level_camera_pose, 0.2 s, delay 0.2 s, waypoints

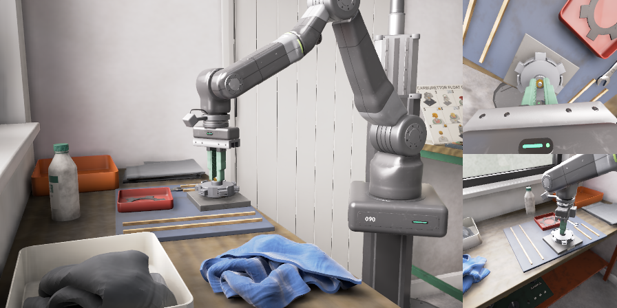R -39 235 1109, 0 100 -1, -81 0 59, 13. Camera 312, 0 16 99, 100 1 0
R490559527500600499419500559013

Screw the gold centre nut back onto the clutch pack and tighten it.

R490559527500600499422500563000
